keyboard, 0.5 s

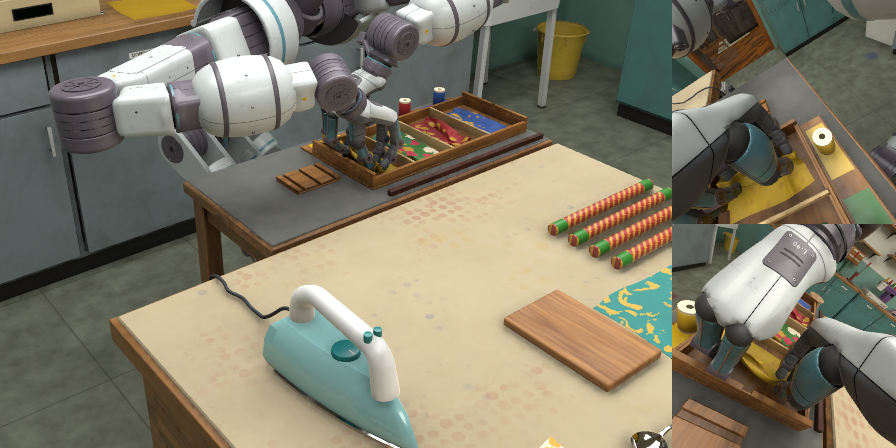R 82 775 1563, 5 100 5, 79 -7 61, 5, tips 22 46 152, 30 71 154, 6 72 154. L 21 774 1650, 3 99 12, 79 -9 60, 3, tips 21 -46 152, 30 -71 154, 6 -67 152. Base. Camera 808, 0 51 86, 100 0 0

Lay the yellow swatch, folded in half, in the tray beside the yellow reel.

R> s1 z11 thumb 0 -1 1 L> w1 z16 thumb 0 0 1 middle 0 -7 2
